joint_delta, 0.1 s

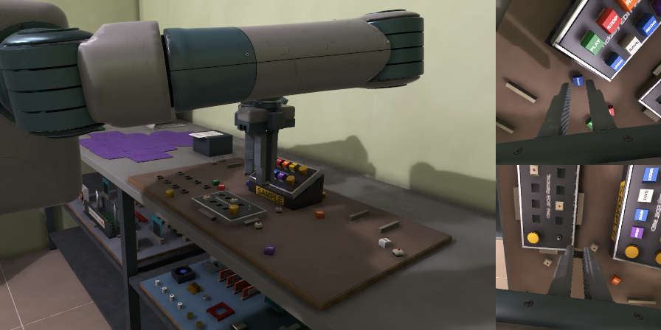R joints 97 25 -97 110 -86 84 -2, 545 -60 106, 1 0 -100, 100 -6 1, 15. L joints 87 28 -89 92 87 -90 19, 647 127 68, 0 0 -100, -70 -71 0, 25. Torso joints 659. Base. Camera -46 -742 397, 60 75 -28, 79 -61 3

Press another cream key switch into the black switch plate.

R493469504530498494532493 L499500499501497501502500 B500500500
